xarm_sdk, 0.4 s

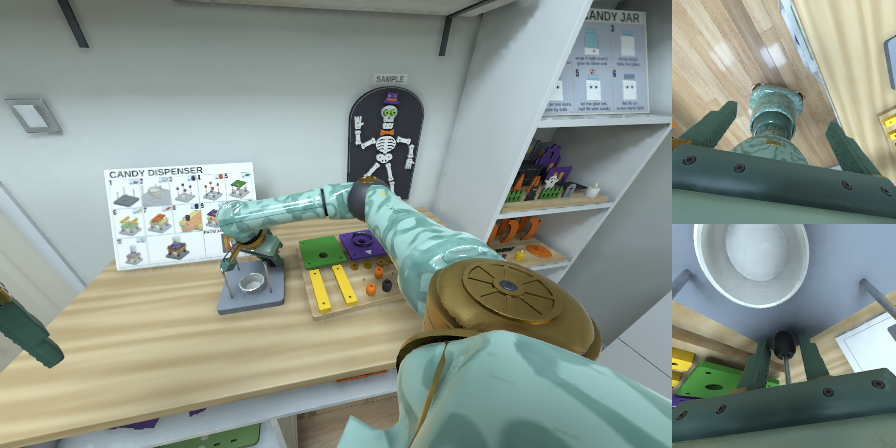R 563 -415 39, 9 -40 -91, 98 20 0, 35. L 412 18 285, 0 0 -100, 0 -100 0, 110. Base. Head -60 32. Camera 144 -77 478, 43 -73 -53, -86 -51 0
right.set_servo_cartesian([563.2, -415.5, 39.2, 179.8, 24.1, 101.7])
right.set_gripper_position(271)
left.set_servo_cartesian([411.9, 18.0, 284.8, -180.0, 0.1, 0.0])
left.set_gripper_position(850)
base.move(0.0, 0.0, 0.0)
head.move(-59.5, 31.8)

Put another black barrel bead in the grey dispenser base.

right.set_servo_cartesian([563.4, -415.6, 53.1, 179.8, 24.3, 101.8])
right.set_gripper_position(314)
left.set_servo_cartesian([411.9, 17.9, 285.0, -180.0, 0.0, 0.0])
